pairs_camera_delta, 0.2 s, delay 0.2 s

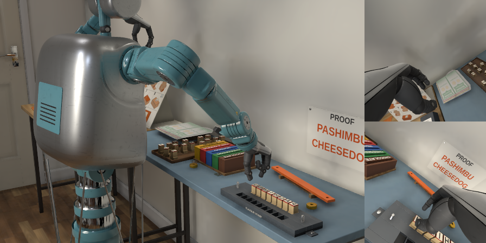R 228 165 1437, -3 92 39, 87 -17 47, 15, tips 15 26 124, 15 67 125, 6 44 70. L -168 -324 1981, 2 97 24, -77 17 -61, 39, tips 15 -19 124, 24 -74 125, 6 -74 125. Base. Camera 589, -3 -97 -24

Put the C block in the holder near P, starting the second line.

R: position x=-14 y=-37 z=+87 rotation rx=-3.0 ry=-10.6 rz=-4.3 grip=+1 thumb thumb_x=+0 thumb_y=+0 thumb_z=+0 index index_x=+0 index_y=+0 index_z=+0 middle middle_x=+0 middle_y=+0 middle_z=+3 | L: position x=+0 y=+0 z=+0 grip=-1 thumb thumb_x=+0 thumb_y=+0 thumb_z=+0 index index_x=+0 index_y=+1 index_z=+0 middle middle_x=+0 middle_y=+0 middle_z=+0
